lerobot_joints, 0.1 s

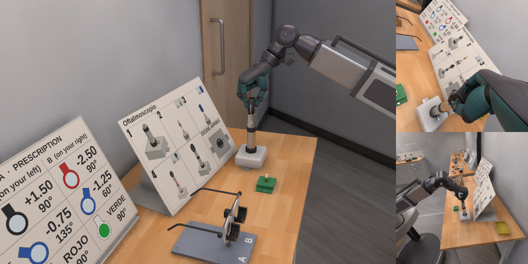R joints -7 115 123 20 -84 -31, 664 154 215, 0 0 -100, 75 66 0, 13, tips 21 34 121, 23 65 123, 7 59 122, -8 28 65, -17 31 56. Torso joints 510. Base. Camera 125 1098 646, 57 -70 -44, -79 -61 -5
{"j1.pos": -7.3, "j2.pos": 115.1, "j3.pos": 122.6, "j4.pos": 19.9, "j5.pos": -83.7, "j6.pos": -30.9, "grip.pos": 14, "thumb_x.pos": 20.8, "thumb_y.pos": 33.5, "thumb_z.pos": 121.3, "index_x.pos": 23.0, "index_y.pos": 64.7, "index_z.pos": 122.9, "middle_x.pos": 6.5, "middle_y.pos": 59.3, "middle_z.pos": 121.6, "ring_x.pos": -7.7, "ring_y.pos": 27.8, "ring_z.pos": 64.7, "little_x.pos": -17.0, "little_y.pos": 30.6, "little_z.pos": 56.5, "t1.pos": 510.2, "forward.pos": 0.0, "left.pos": 0.0, "turn_left.pos": 0.0}

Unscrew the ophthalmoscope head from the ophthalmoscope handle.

{"j1.pos": -6.1, "j2.pos": 114.3, "j3.pos": 134.8, "j4.pos": 25.6, "j5.pos": -87.4, "j6.pos": -41.0, "grip.pos": 0, "thumb_x.pos": 17.0, "thumb_y.pos": 63.5, "thumb_z.pos": 107.3, "index_x.pos": 21.0, "index_y.pos": 44.6, "index_z.pos": 117.0, "middle_x.pos": 5.7, "middle_y.pos": 47.4, "middle_z.pos": 116.7, "ring_x.pos": -7.8, "ring_y.pos": 28.8, "ring_z.pos": 63.7, "little_x.pos": -16.7, "little_y.pos": 30.6, "little_z.pos": 56.8, "t1.pos": 509.9, "forward.pos": -0.1, "left.pos": -0.2, "turn_left.pos": 0.0}
